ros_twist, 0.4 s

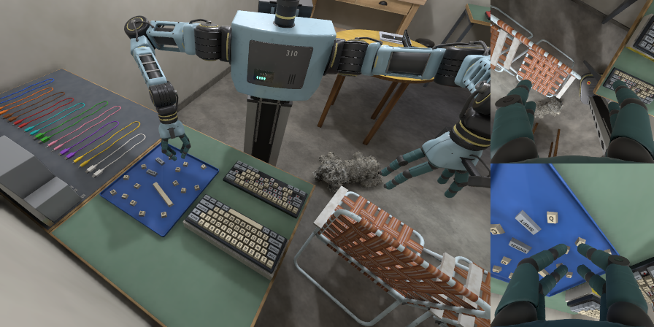R 314 -319 66, 24 13 -96, -45 90 1, 13, tips 18 -15 131, 19 15 131, -19 15 131, -19 -15 131. L 496 339 299, 0 0 -100, 0 -100 0, 112, tips 19 66 131, 19 -66 131, -19 -66 131, -19 66 131. Base. Camera 834 -35 688, -64 -4 -77, -13 99 6

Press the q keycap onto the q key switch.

right_twist: {linear: {x: -0.018, y: -0.065, z: -0.024}, angular: {x: -0.01, y: 0.01, z: -0.14}}
right_gripper: {position: 0.013}
right_thumb: {thumb_x: 0.000, thumb_y: 0.000, thumb_z: 0.000}
right_index: {index_x: 0.000, index_y: 0.000, index_z: 0.000}
right_middle: {middle_x: 0.000, middle_y: 0.000, middle_z: 0.000}
right_ring: {ring_x: 0.000, ring_y: 0.000, ring_z: 0.000}
left_twist: {linear: {x: 0.000, y: 0.000, z: 0.000}, angular: {x: 0.00, y: 0.00, z: 0.00}}
left_gripper: {position: 0.112}
left_thumb: {thumb_x: 0.000, thumb_y: 0.000, thumb_z: 0.000}
left_index: {index_x: 0.000, index_y: 0.000, index_z: 0.000}
left_middle: {middle_x: 0.000, middle_y: 0.000, middle_z: 0.000}
left_ring: {ring_x: 0.000, ring_y: 0.000, ring_z: 0.000}
cmd_vel: {linear: {x: 0.000, y: 0.000}, angular: {z: 0.000}}
